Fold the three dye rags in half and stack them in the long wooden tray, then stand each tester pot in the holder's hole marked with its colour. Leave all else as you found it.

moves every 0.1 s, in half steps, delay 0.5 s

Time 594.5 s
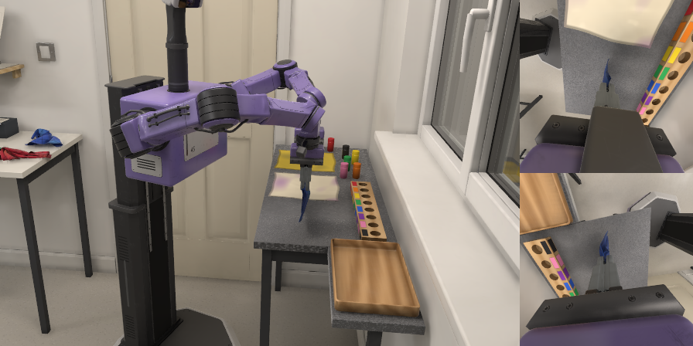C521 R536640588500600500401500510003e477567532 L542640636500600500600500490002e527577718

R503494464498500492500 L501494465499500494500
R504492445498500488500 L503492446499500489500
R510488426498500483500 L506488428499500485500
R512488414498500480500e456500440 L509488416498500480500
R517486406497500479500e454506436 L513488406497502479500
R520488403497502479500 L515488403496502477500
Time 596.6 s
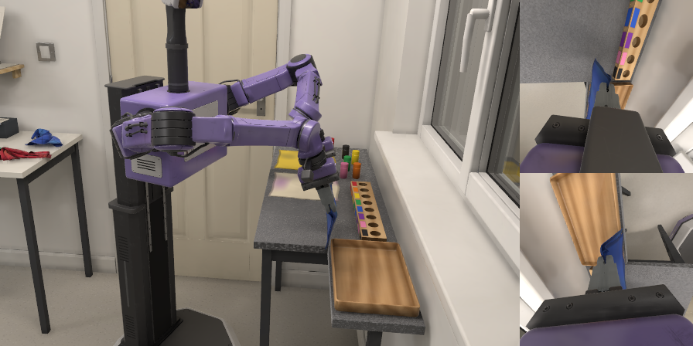C521 R552636537543590496410543509003e454575504 L557636585542591496590458491002e538567669

R568508424497500474500e510538497 L571510425496500472500
R570510428496500475500e517538502 L574512427497500474500
R571514429496500475500e523540505 L575512429497500474500
R574518435496500477500 L576518435496500477500
R576522438497500479500 L577522440496502477500
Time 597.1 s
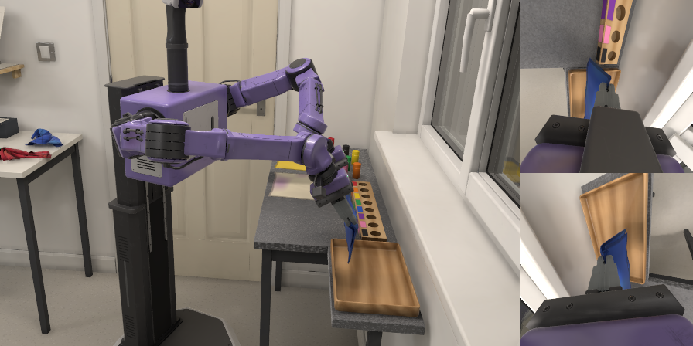C521 R564637522557582494419558509003e453580501 L568638570556583494582444491002e536569654

R571528447498500480500 L572528449498502480500
R565528456498502483500 L566528457498502483500
R551524468498502488500 L553524469500500487500
R538516477500502491500 L539518479
R523508488499500494500 L524510489499500494500
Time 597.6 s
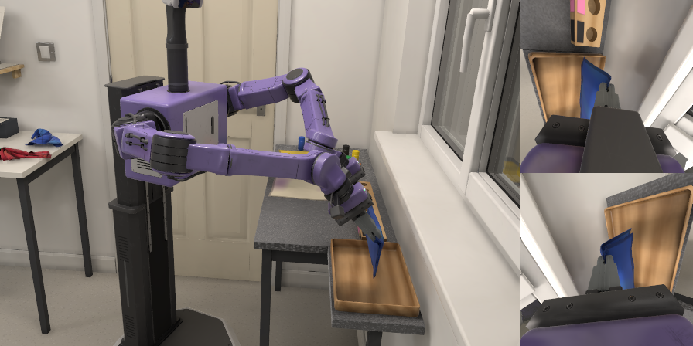C521 R576640510568573493427568507003e457587503 L581640558567574493574433493002e532577640

hold
hold
hold
hold
hold
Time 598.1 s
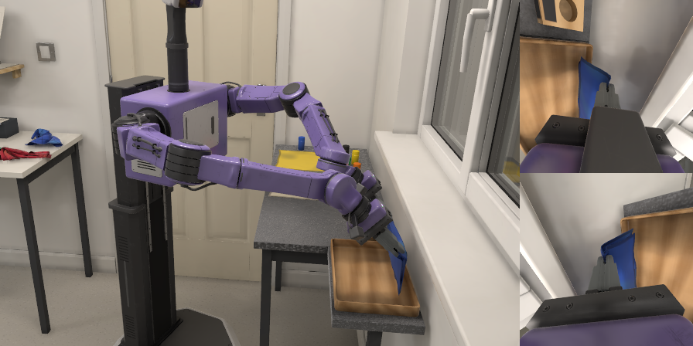C521 R586644502573567492433574507003e463592507 L591645551573568492568427493002e529585633

R500500500
hold
hold
hold
hold
